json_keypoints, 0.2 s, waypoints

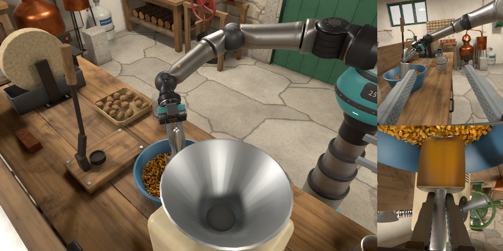R 527 -327 170, 51 73 -45, -81 58 3, 17. L 258 48 240, 13 -99 7, -99 -13 1, 80. Camera 872 42 723, -54 -52 -67, -68 73 -1
{"right": {"points": [465.4, -414.8, 224.2, 541.4, -337.5, 169.6, 511.6, -316.1, 170.7]}, "left": {"points": [242.1, 167.1, 231.6, 208.6, 41.8, 240.4, 307.7, 55.1, 239.3]}}

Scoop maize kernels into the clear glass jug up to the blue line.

{"right": {"points": [463.7, -427.6, 229.0, 527.9, -349.2, 163.9, 511.3, -337.9, 164.2]}, "left": {"points": [242.3, 167.0, 231.5, 208.8, 41.7, 240.3, 307.9, 55.0, 239.2]}}
